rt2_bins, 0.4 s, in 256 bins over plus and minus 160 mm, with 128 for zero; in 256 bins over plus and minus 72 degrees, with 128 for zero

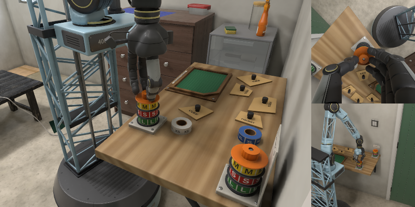R 450 -121 118, -1 0 -100, -86 51 0, 28, tips 0 -24 176, 30 20 177, 0 27 179, -30 19 177. Camera 834 -524 400, -57 64 -51, 75 66 0

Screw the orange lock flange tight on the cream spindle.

0 127 128 129 128 128 154 198 128 124 128 128 132 128 128 131 128 128 133 128
